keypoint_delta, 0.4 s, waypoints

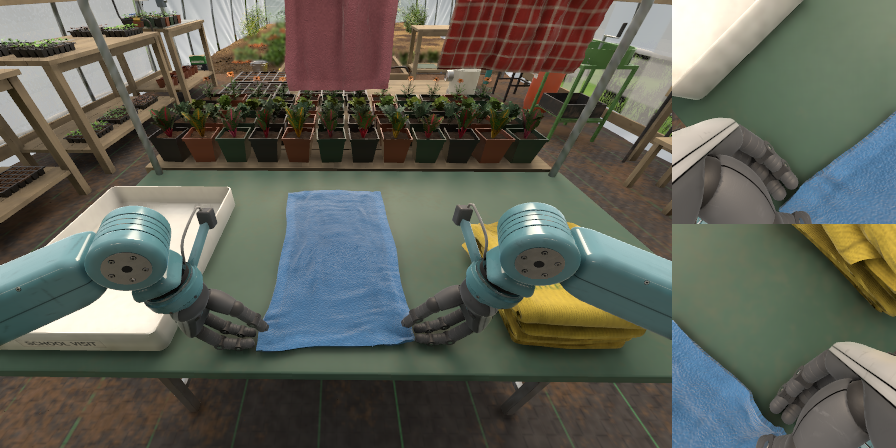R 128 416 242, -77 64 2, 64 77 3, 22, tips 15 28 124, 21 66 126, 4 66 125. L -129 415 235, 77 64 2, 64 -77 -3, 23, tips 15 -28 124, 21 -65 125, 4 -66 125. Base. Head 0 40. Camera 448, 0 64 77, 100 0 0

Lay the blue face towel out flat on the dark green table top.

R517485502499503494507508498t500500500i500500500m500500500 L484486502500502493492507497t500500500i500500500m500500500 B500500500
